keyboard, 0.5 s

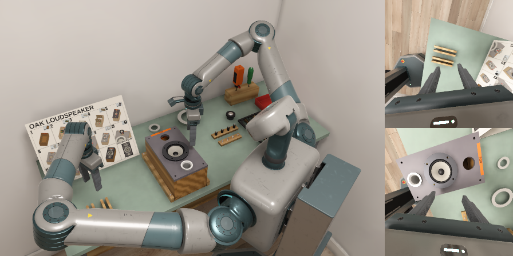R 15 994 1036, -1 100 -1, -11 1 99, 87. L -355 1003 779, 0 100 0, -80 0 60, 56. Base. Camera 1990, 1 68 74, 100 -2 0

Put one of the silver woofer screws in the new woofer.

R> d80 f40 w73 e3 x14
